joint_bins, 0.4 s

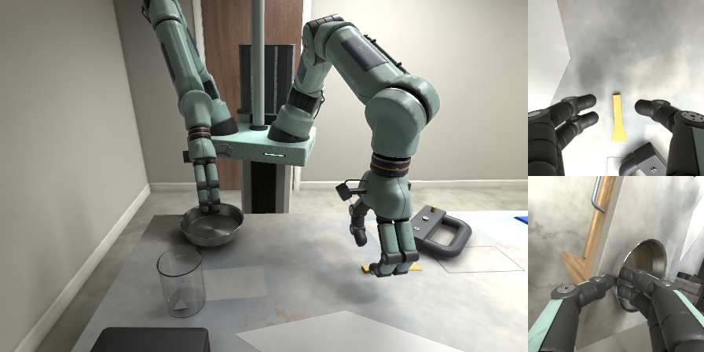R joints -26 44 -1 114 69 -13 -77, 625 72 36, 48 32 -82, 68 45 58, 4, tips 0 -14 177, 15 13 179, -15 12 177. L joints -1 56 -42 57 -7 79 -25, 713 466 46, 0 0 -100, -90 -44 0, 58, tips 0 41 166, 15 -40 167, -15 -40 168. Torso joints 536. Camera 1185 387 411, -87 -26 -42, -28 96 0

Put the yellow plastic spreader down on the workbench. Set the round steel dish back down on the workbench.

114 120 113 131 140 139 116 31 128 123 128 128 132 128 128 133 129 126 121 126 119 118 147 123 102 128 128 128 128 127 129 128 127 129 128
